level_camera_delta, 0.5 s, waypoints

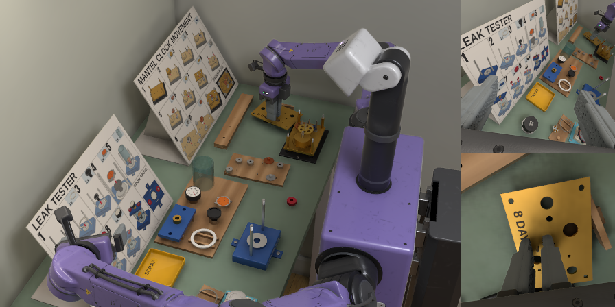R 122 1426 1813, 0 100 0, 57 0 82, 14. L -269 1117 1032, 2 50 87, 98 -16 7, 94. Base. Camera 1461, 0 66 75, 100 0 0

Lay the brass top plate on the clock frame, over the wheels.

R500490500500499500487 L500500500
